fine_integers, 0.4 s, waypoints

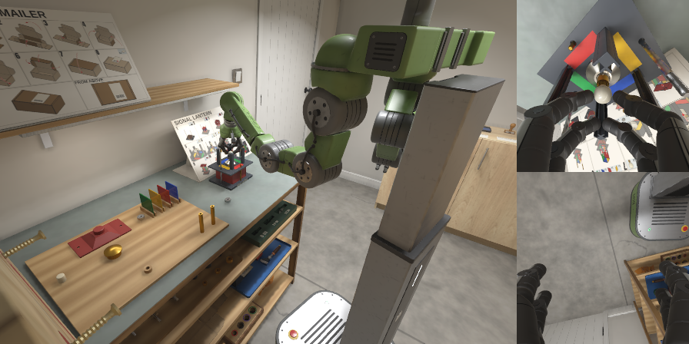R 164 -463 89, 0 0 -100, 0 100 0, 126, tips 18 -74 147, 18 74 147, -18 74 147, -18 -74 147. L 642 113 151, 33 -17 -93, 49 87 1, 21, tips 18 19 146, 18 -18 146, -18 -10 146, -18 7 146. Base. Camera -272 745 635, 66 -58 -48, -65 -76 3
16419,-46328,8931,28,-31382,16,12610,1842,-7385,14667,1842,7367,14672,-1842,7367,14672,-1842,-7366,14673,64237,11276,15107,6983,26816,-1236,2089,1850,1871,14647,1842,-1818,14600,-1842,-973,14592,-1842,737,14556,0,0,0

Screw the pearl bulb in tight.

16402,-46323,8941,27,-31389,24,12610,1842,-7381,14669,1842,7362,14674,-1842,7362,14674,-1842,-7362,14674,64474,11604,17092,2843,27474,-517,2855,1850,2251,14649,1842,-2235,14715,-1842,-2115,14707,-1842,2088,14644,-10,-17,-1
